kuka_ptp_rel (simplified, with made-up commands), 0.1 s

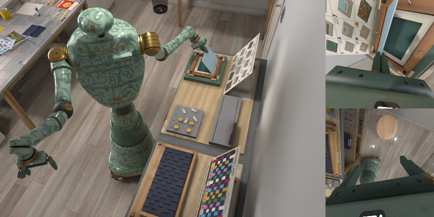R joints 75 -4 38 55 68 159 79, 576 -360 403, 0 1 -100, 0 -100 -1, 110. L joints -31 10 124 69 79 -88 -129, -275 676 168, 21 59 -78, -39 -68 -62, 1. Torso joints 490. Base. Camera 1223 138 1510, -61 7 -79, 19 98 -6

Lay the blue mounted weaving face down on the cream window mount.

L: PTP_REL {A1 0.13, A2 -0.10, A3 -0.01, A4 0.18, A5 -0.10, A6 0.16, A7 -0.11}
L: GRIP(0.0)
